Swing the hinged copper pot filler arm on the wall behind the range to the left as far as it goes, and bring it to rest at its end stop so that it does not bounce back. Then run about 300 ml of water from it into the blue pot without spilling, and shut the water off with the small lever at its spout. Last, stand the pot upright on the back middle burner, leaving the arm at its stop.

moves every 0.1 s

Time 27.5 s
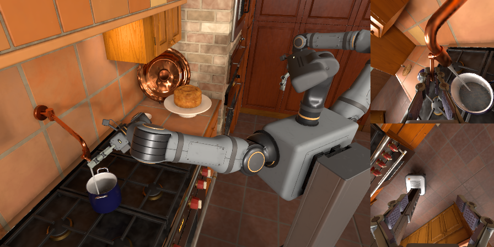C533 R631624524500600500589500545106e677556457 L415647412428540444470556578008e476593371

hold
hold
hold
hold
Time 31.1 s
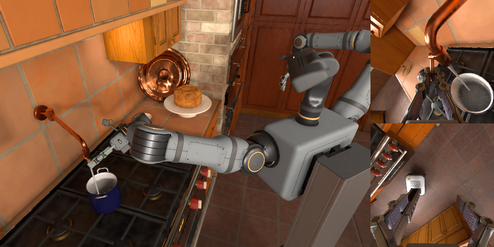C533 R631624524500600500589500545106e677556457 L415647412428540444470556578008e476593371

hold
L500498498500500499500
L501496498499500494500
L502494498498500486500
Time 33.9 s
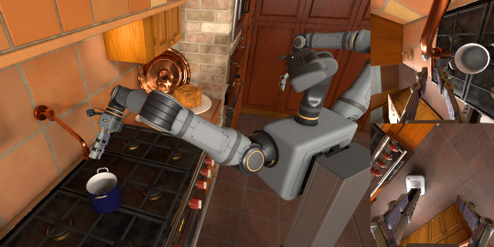C533 R631624524500600500589500545106e677556457 L419637414464570439509568573022e483576383

L531485515516480507500
L530497510519475510507
L524513506520473512500
L517527502519471514504
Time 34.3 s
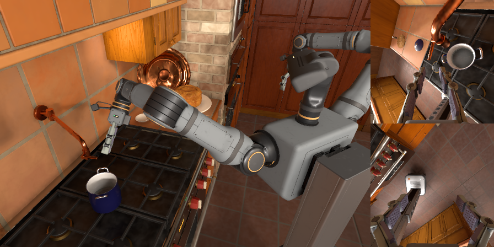C533 R632624524500600500589500545106e677556457 L428636419470578445480551584036e486573382

L511541501519471515500
L507551501518471516500
L504557502518471517500
L503560503518471517500
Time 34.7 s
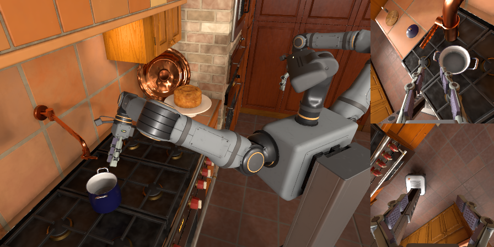C533 R631624524500600500589500545106e677556457 L430652420472583452447528580038e482580378

L502559504518471516500
L502554504517472514500
L502545503515476512500
L503534503512481509500
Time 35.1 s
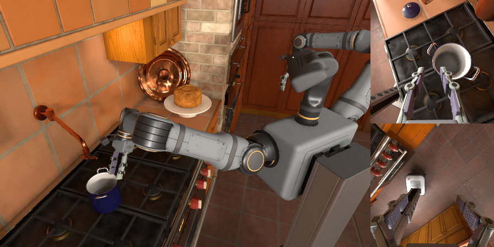C533 R631624524500600500589500545106e677556457 L430669421472587459423506564038e478588376

L502521502508488506500
hold
hold
hold
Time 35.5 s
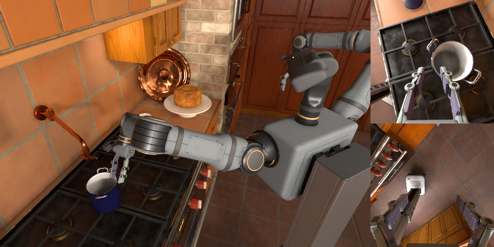C533 R631624524500600500589500545106e677556457 L430673422472588461418500558038e477590376

hold
hold
L499509494
L496520489
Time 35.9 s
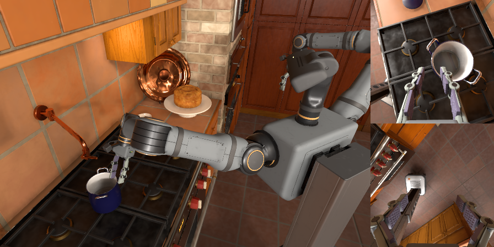C533 R631624524500600500589500545106e677556457 L430674421472588461418500558038e477591375

L492534483
L489541479500499500489
L490537481
L492528485
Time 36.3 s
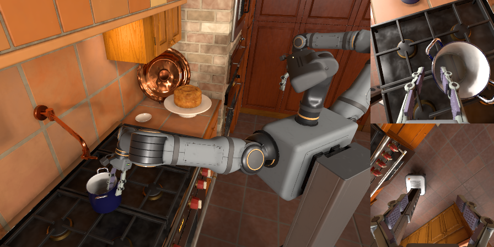C533 R631623524500600500589500545106e677556457 L427686416473588461418500557036e474598373

L496516491
hold
hold
L502499498500500500473
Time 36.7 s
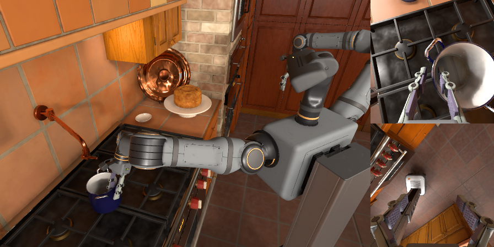C533 R631624524500600500589500545106e677556457 L426689414473588461418500557027e474600373

hold
L501499499
hold
hold
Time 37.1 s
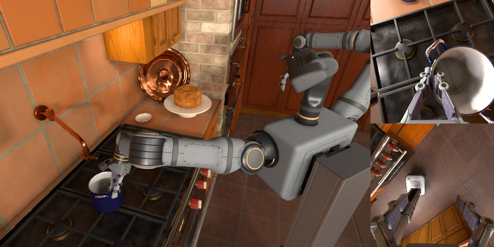C533 R631624524500600500589500545106e677556457 L426689414473588460418501557007e474600373

hold
L502497499
L502491499
L502482499
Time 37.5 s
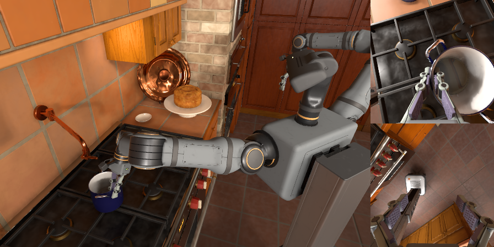C533 R631624524500600500589500545106e677556457 L426689414473588460418501557007e474600373

L501475499
L501472500
L503476500
hold
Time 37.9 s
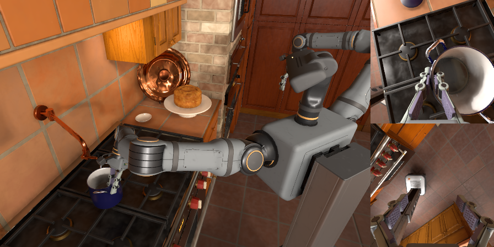C533 R631623524500600500589500545106e677557457 L426682414474588460418502557007e474602369

hold
hold
hold
L502496500501500502500
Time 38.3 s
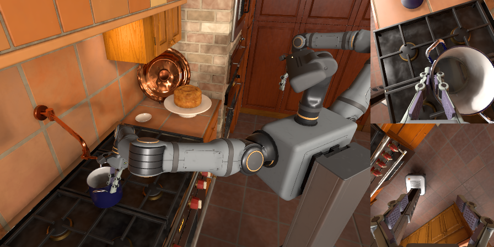C533 R631623524500600500589500545106e677556457 L426681414474588460418502557007e475602368

hold
L503496500502501503500
hold
hold
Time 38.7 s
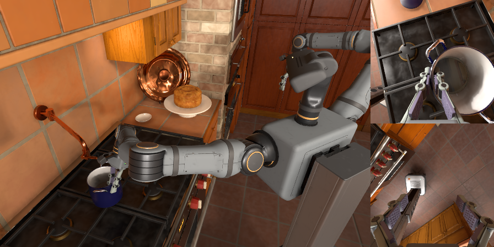C533 R631623524500600500589500545106e677557457 L426681414473588461418500558007e475605366

L501496500
L501496501
L497496506501504502500
L492496512501508502500
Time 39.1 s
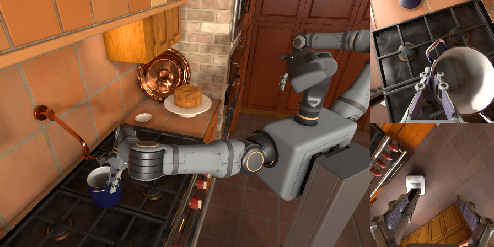C533 R631623524500600500589500545106e677556457 L425681415472588461419500559007e475604367

L484495521501515502500
L477496529501521501500
L471496537501526502500
L468497542501529502500
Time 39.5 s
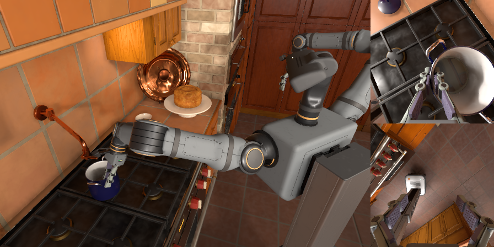C533 R631623524500600500589500545106e677556457 L417682423465588468434501575007e475593378

L466499545501530502500
L464500546501531502500
L463501547501531503500
L463501548502531503500
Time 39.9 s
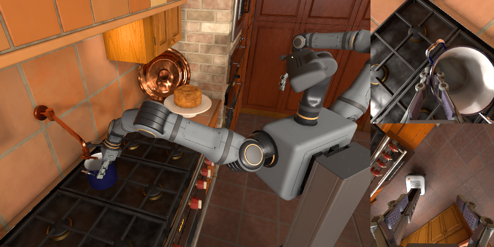C533 R631623524500600500589500545106e677556457 L405683437456588481462502593007e476589394

L464500547502530502500
L466500545502528502500
L472503537502522502500
L480506527502516503500
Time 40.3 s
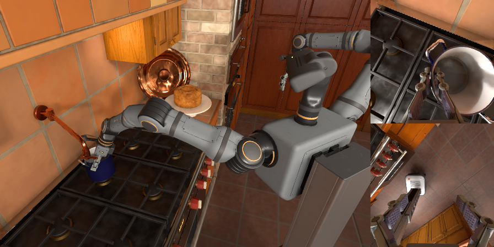C533 R631624524500600500589500545106e678557457 L395686451453588494490501599007e477594408

L489509515
L496509506
L500505501502502501500
hold
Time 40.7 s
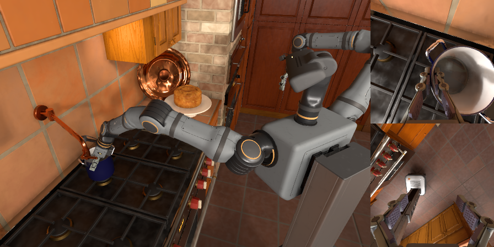C533 R631623524500600500589500545106e678557457 L393689454451587497496501600007e477598412

hold
hold
hold
L503496500501500501500
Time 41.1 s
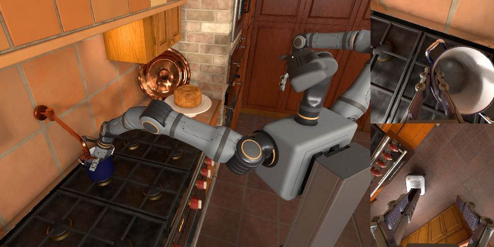C533 R631624524500600500589500545106e678556457 L393689453451587498496500600007e477598412

hold
hold
hold
L501499499500500500519
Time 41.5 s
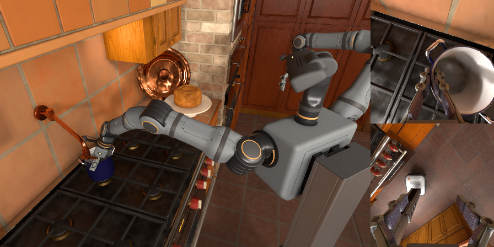C533 R631624524500600500589500545106e678557457 L393689453451587498496500600007e477598412

hold
hold
hold
L502499499
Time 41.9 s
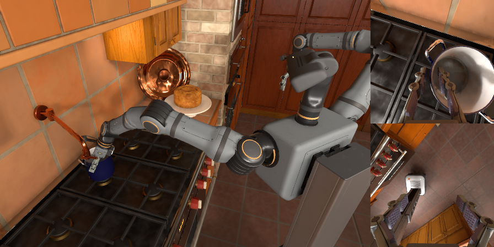C533 R631624524500600500589500545106e678556457 L393689454451587498496500600026e477598412

hold
hold
L504493499500500499500
L509486499
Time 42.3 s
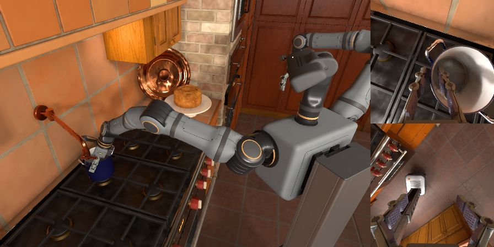C533 R631624524500600500589500545106e677556457 L393688454452587498496500600026e477598412

L517474499
L525462498500500500516
L535456493
L544455486500500500540
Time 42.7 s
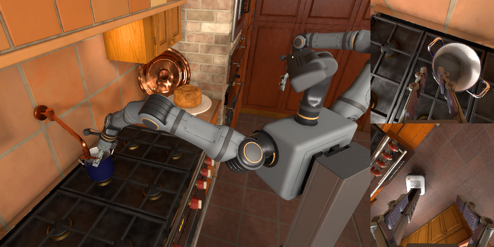C533 R631624524500600500589500545106e677556457 L399680453452588498496500600026e478590405

L549459481500500500540
L550463479500500500540
L543470482500500500539
L535477486
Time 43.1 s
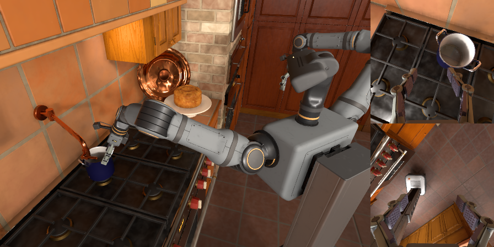C533 R631623524500600500589500545106e677556457 L415667447451587498496500600079e479583385

L523485491
hold
L506496497
hold
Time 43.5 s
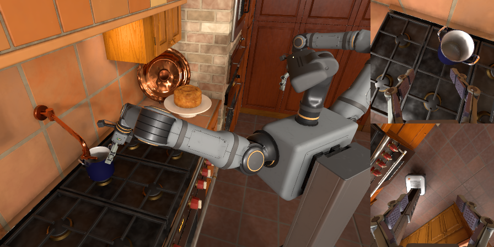C533 R631624524500600500589500545106e677556457 L419664446452587498496500600084e479584378

hold
hold
hold
hold
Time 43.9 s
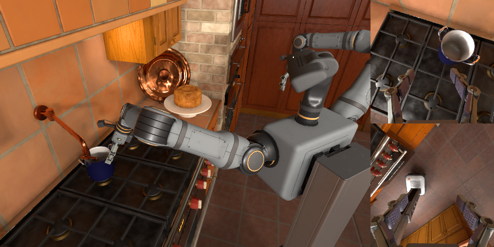C533 R631624524500600500589500545106e677556457 L419664446452588498496500600084e479584378

L502498498
hold
hold
hold
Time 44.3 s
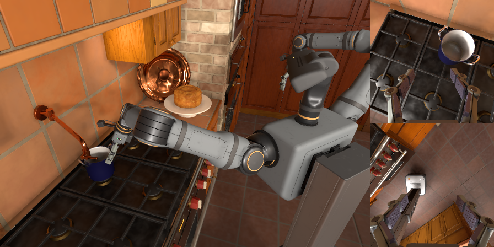C533 R631624524500600500589500545106e677556457 L419664445452588498496500600084e479585378

hold
hold
hold
hold
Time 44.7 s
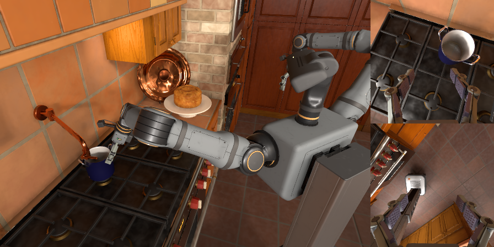C533 R631624524500600500589500545106e677556457 L419664445452588498496500600084e479585378

hold
hold
hold
hold
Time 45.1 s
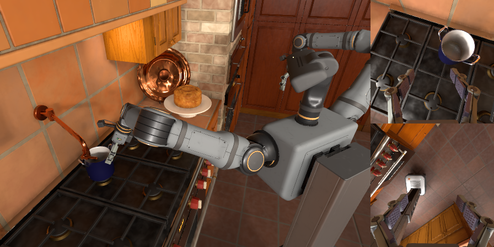C533 R631624524500600500589500545106e677556457 L419664445452588498496500600084e479585378

hold
hold
hold
hold
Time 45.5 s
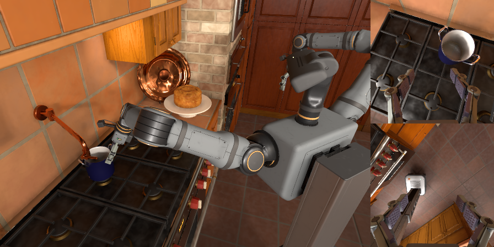C533 R631624524500600500589500545106e677556457 L419664445452588498496500600084e479585378

done
